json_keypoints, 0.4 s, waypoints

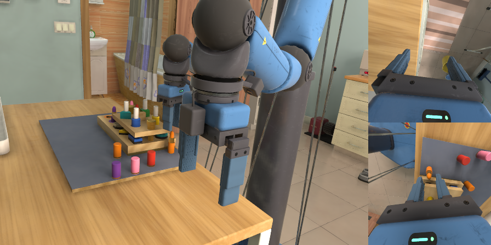R 316 -39 104, 0 0 -100, 94 34 0, 32. L 505 385 185, 0 0 -100, 0 100 0, 94. Base. Camera 761 705 409, -52 -79 -32, -85 53 7
{"right": {"points": [315.2, -39.4, 223.5, 291.1, -47.9, 103.4, 340.3, -30.3, 103.6]}, "left": {"points": [504.7, 384.8, 305.1, 504.8, 441.9, 185.1, 504.8, 327.9, 185.0]}, "base": [0.0, 0.0, 0.000]}

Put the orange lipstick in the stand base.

{"right": {"points": [315.4, -39.7, 161.3, 290.1, -48.6, 41.4, 339.2, -30.9, 41.1]}, "left": {"points": [504.4, 384.6, 305.3, 504.6, 441.7, 185.4, 504.7, 327.7, 185.2]}, "base": [0.1, 0.1, 0.000]}
